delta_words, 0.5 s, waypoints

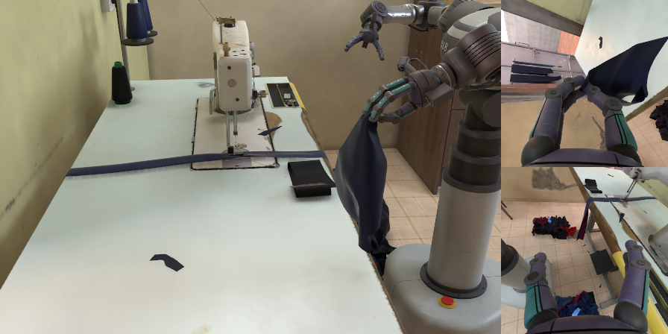R 311 336 1431, -29 44 -85, -95 -26 19, 83, tips 0 -50 96, 8 49 97, -8 49 97. L 170 247 682, -88 44 -19, 37 87 32, 0, tips 0 3 97, 8 -5 98, -8 -3 97. Camera 1232, 0 43 90, 100 1 0

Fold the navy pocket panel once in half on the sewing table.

R right 0 L right 2 up 1 near 4 tipaway 1 ccw 1t500493497i500507497m500504498
